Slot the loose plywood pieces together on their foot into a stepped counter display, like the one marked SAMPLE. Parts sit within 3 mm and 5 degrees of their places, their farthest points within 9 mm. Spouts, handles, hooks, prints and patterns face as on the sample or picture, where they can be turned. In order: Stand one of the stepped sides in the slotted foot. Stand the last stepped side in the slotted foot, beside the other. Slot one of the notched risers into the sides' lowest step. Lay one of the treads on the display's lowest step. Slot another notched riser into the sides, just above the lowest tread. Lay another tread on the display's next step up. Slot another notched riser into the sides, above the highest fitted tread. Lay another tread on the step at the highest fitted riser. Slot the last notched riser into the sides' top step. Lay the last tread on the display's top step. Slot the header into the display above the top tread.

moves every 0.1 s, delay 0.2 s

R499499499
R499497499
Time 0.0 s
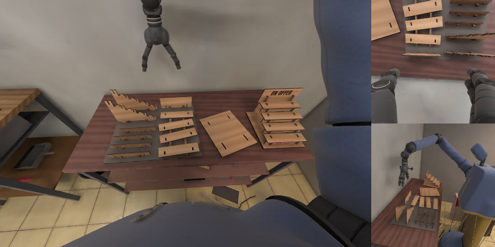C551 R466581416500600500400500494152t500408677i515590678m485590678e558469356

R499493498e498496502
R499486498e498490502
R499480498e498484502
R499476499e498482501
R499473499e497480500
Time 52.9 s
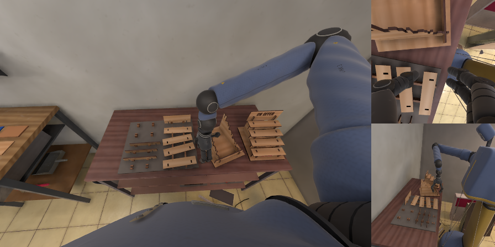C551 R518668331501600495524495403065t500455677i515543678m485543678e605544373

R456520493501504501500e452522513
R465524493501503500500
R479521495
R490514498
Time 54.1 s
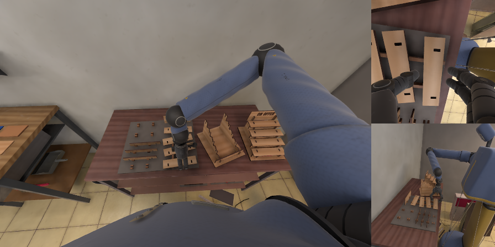C551 R494680328500600497517497401065t500455677i515543678m485543678e581555379

hold
R500499498
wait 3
R496503499
R493506498
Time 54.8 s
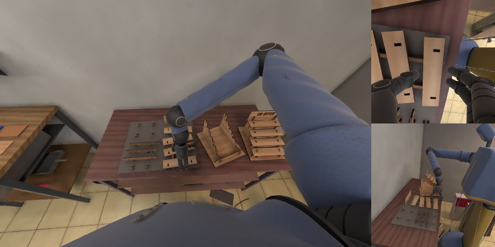C551 R494680327500600497517497401065t500455677i515543678m485543678e581555379

R492510498
R494513498
R497513498
R499510498
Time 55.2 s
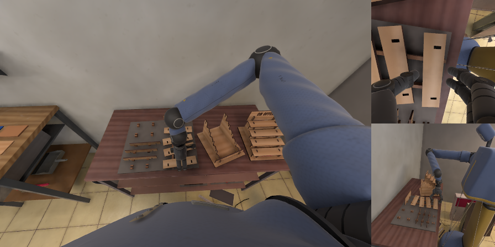C551 R492684327500600497517497401065t500455677i515543678m485543678e578559380

R499505499
R499502499
hold
hold
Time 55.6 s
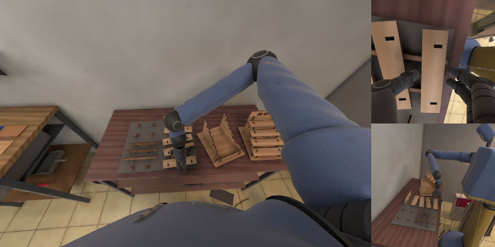C551 R492687327500600497517497401065t500455677i515543678m485543678e578562379

Rt500504500i500496500m500495500
Rt500505500i500495500
Rt500505500i500495500m500495500
Rt500505500i500495500m500494500
Rt500505500i500495500m500494500
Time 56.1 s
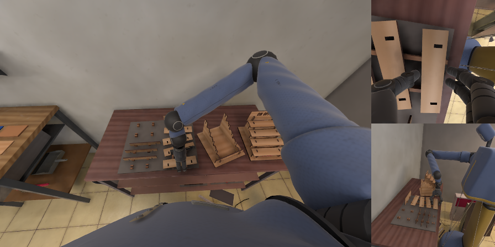C551 R492687327500600497517497401058t500459677i515540678m485539678e578562379

Rt500506500i500495500m500494500
Rt500501500i500495500m500499500
Rt500504499i500498499m500497499
Rt500509497i500494498m500493498
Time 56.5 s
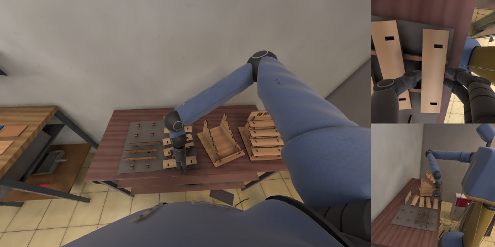C551 R492687327500600497517497401050t500463677i515535679m485535679e578562379

Rt500515496i500491497m500489497
Rt500515496i500490498m500488497
Ri500489498
R499500499
hold
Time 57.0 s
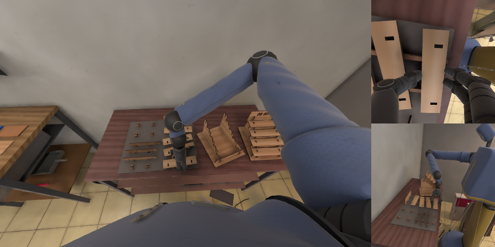C551 R492687327500600497517497401048t500464676i515534678m485534678e578562379

hold
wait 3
R499497499
R499492499
R499485499
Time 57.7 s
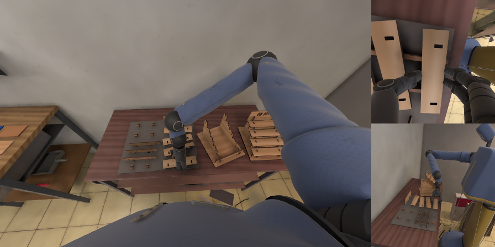C551 R492687327500600497517497401048t500464676i515534678m485534678e578562379

R500472499500501500500
R502460499500503500500e508467500
R505453500500506500500e512461498
R508454500500509500500e515459496
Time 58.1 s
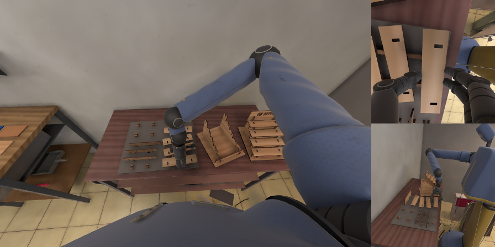C551 R492676327500600498515498401048t500464676i515534678m485534678e579553379

R512458501500515500500e517449494
R518467502499521499500e524452492
R524477503499527499500e536471490
R529488503500531500500e544491488
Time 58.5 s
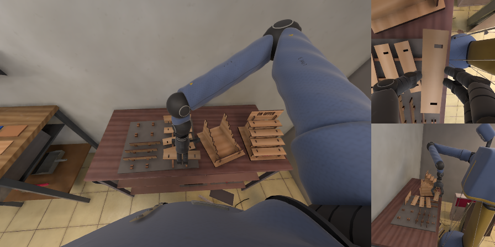C551 R497661328499600498498498400048t500464676i515534678m485534678e583539379

R531494504500534500500e546499486
R531496504500534500500e546500485
R530497504500534500500e546501484
R530497503500534499500e544500483
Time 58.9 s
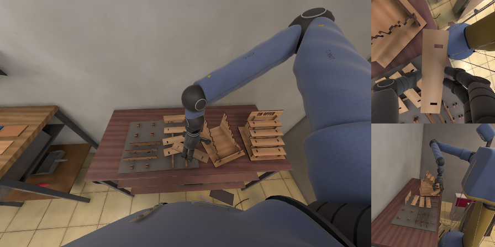C551 R509656330498600498454497411048t500464676i515534678m485534678e598530374

R530498503500534499500e542501482
R530498503500534499500e544501480
R530497504500534500500e544500477
R530498503500533500500e544501475
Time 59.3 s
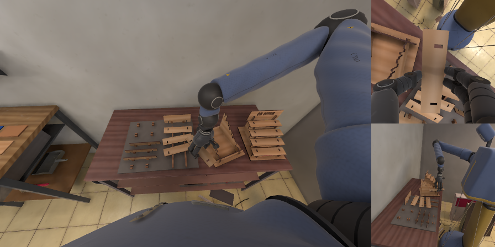C551 R522656332497600499417497445048t500464676i515534678m485534678e616531367

R530496504500533499500e542500475
R529497503500532499500e538501475
R519498502501522499500e529500482
R509499501501511500500e516500488
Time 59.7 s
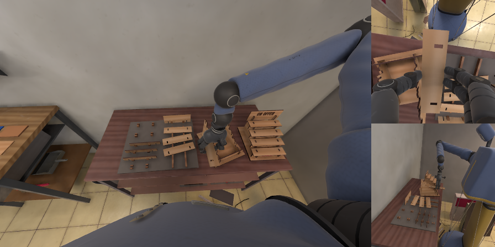C551 R535655334497600500400497491048t500464676i515534678m485534678e632531358

R503499500500506499500e510499494
R500498499500504499500e501483498
R499499498500504500500e488459500
R502498499500505500500e480440498
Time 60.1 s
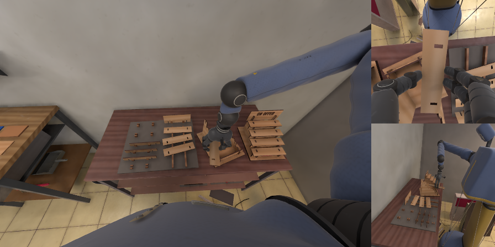C551 R540655335497600501401497510048t500464676i515534678m485534678e638528354

R505497500500505500500e478437495
R505498499500505500500e475443495
R504498499499505500500e471449496
R505498501500505500500e472453494
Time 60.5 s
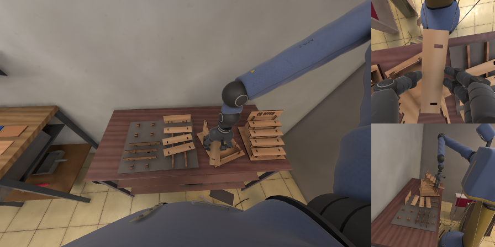C551 R541655335497600502401497516048t500464676i515534678m485534678e630508354

R506497502500505500500e486470493
R505497500500505500500
R505498500500505500500
R510499501500512500500e522508491
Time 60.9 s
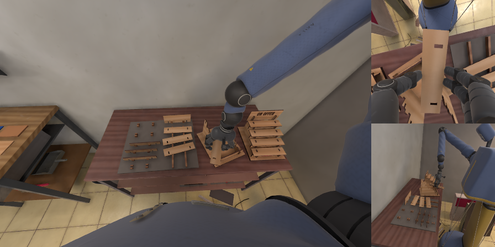C551 R544654336498600501403497524048t500464676i515534678m485534678e618489353

R520498502500523500500e539513483
R528497503500531500500e552518475
R530497502500533500500e557523471
R530501502500534499500e556533472
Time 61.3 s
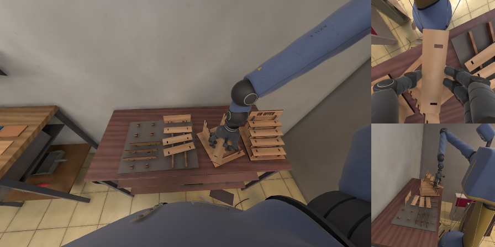C551 R551654337498600502412497546048t500464676i515534678m485534678e626491349

R528509503500533499500e556548474
R524519503501528499500e551560478
R518527503501521499500e539562484
R511532501500513499500e526559491
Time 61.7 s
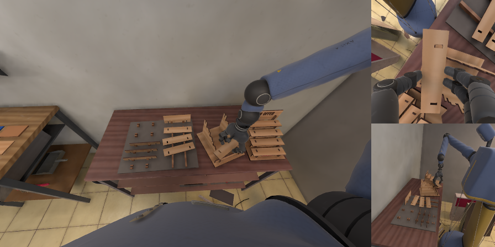C551 R563657339499600502444497583048t500464676i515534678m485534678e649505338

R506533500500508499500e515546497
R503532499501504499500e508535500
R501527499501502499500e507530499
R500520499501501500500e511530493
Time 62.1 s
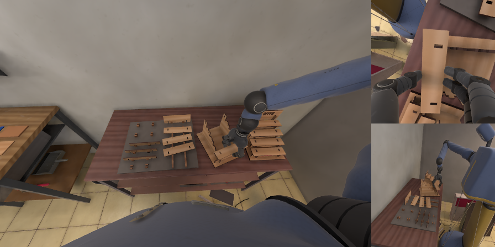C551 R568670340500600502460498592048t500464676i515534678m485534678e660527334

R499512499e510525492
R500507499e510519491
R499502499e507511493
hold
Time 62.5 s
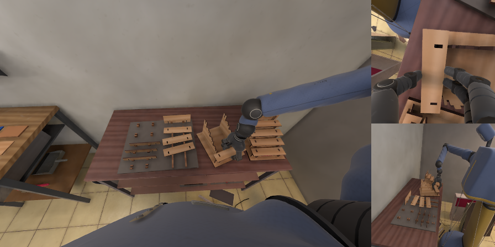C551 R568679340500600503461497592048t500464676i515534678m485534678e662539335

hold
hold
hold
R497499501e505505495
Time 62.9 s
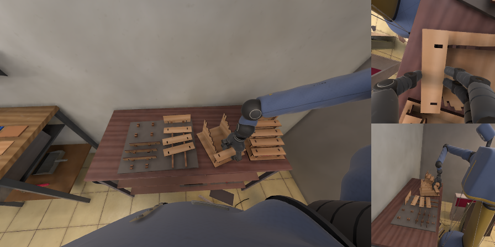C551 R568679340500600503461497592048t500464676i515534678m485534678e663541334

R496500503500499501500e506510494
R497501502e507512493
R498502500e507512492
R499503499e507513492
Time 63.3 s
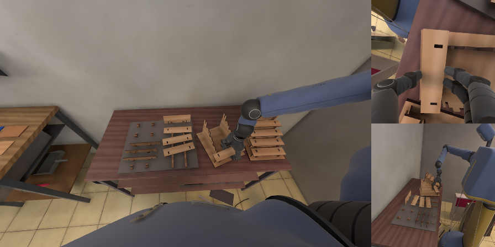C551 R567680341499600503460497592048t500464676i515534678m485534678e663544333

R499502499
R499503499e507513493
R498506499
R499503499e506511493
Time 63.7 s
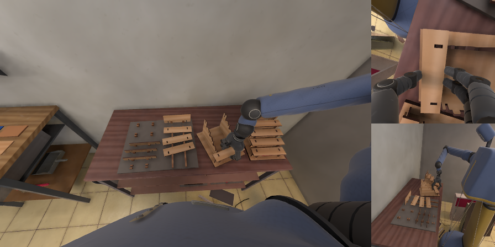C551 R567681341499600503460497592048t500464676i515534678m485534678e664547332

hold
hold
hold
hold
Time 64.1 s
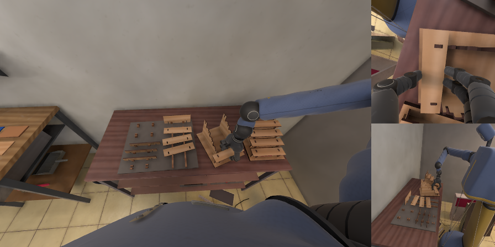C551 R567683341499600503460497592048t500464676i515534678m485534678e665552331

hold
Rt500507499i500495499m500494499
Rt500501500i500499500m500499500
Rt500499500i500502500m500502500
R499498499t500498500i500503500m500503500
Rt500497500i500504500m500504500
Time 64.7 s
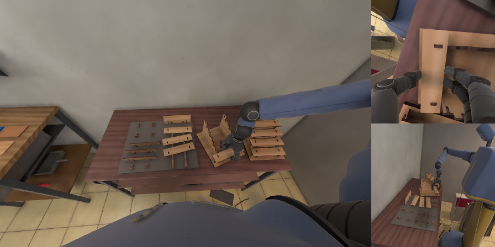C551 R567683341499600503460497592050t500462677i515535678m485535678e665552331

Rt500494500i500506500m500506500
Rt500495500
Rt500497500i500503500
hold
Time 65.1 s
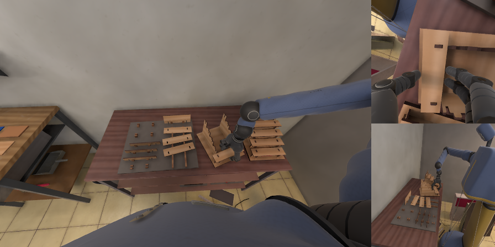C551 R567683341499600503460497592059t500458677i515540678m485540678e665552331

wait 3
R499492499t500509500i500492500m500491500
R499484499t500512500i500488500m500488500
R497471499500499500500t500512500i500488500m500488500
R494462499500498500500t500513500i500488500m500487500
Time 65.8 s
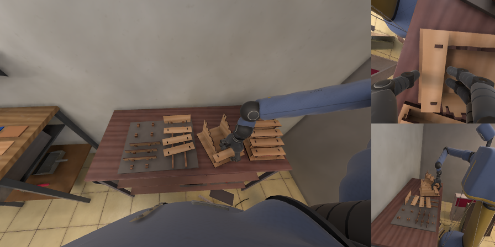C551 R567682341499600503460497592059t500458677i515540678m485540678e666551331

R489462498500495500500t500512500i500488500m500488500e498477501
R482468498500490500500t500504499i500497499m500497499
R470475499500483499500t500503500i500497500m500497500
R459482498500476499500t500503499i500498499m500498499
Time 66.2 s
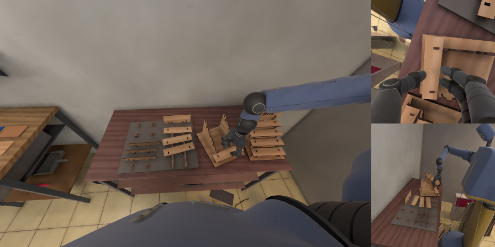C551 R565669341498600503457496590027t500475677i515525678m485524678e666544330

R449492498500470500500t500509498i500493499m500493499e455495543
R443500497500467500500t500501500i500499500m500499500e450499546
R442504497500466500500t500504499i500497499m500496499e447504544
R442506497500465501500t500497501i500500501m500501501e446506539
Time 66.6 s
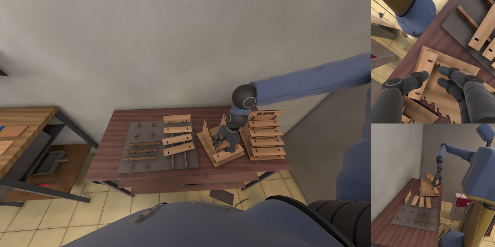C551 R549661340498600503430496571018t500480676i515521677m485520678e651538345

R443506497500465501500i500500501e445506535
R443506496500466501500e446509531
R442506496500466501500e444510528
R442506497500466501500e444509524
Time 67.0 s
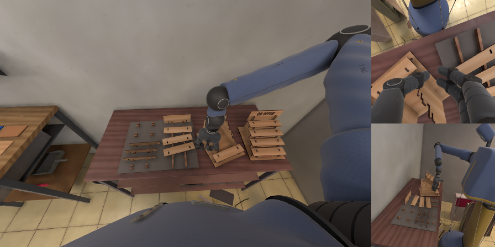C551 R526663339497600501404496527017t500480676i515519678m485519678e624539364

R442506497500466501500e445506521
R443507496500465501500e443509517
R442504498500465501500e443506514
R442507497500466501500e443507512
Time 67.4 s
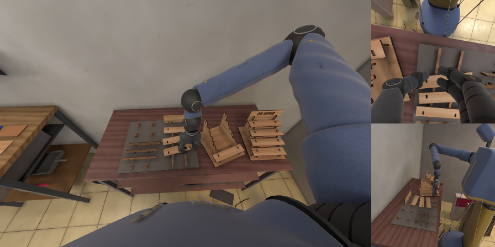C551 R502666337496600499403496478018t500479676i515520678m485520678e598541375

R442505498500466501500e445505509
R442505497500466501500e444504506
R443508496500466501500e443503503
R442505497500465501500
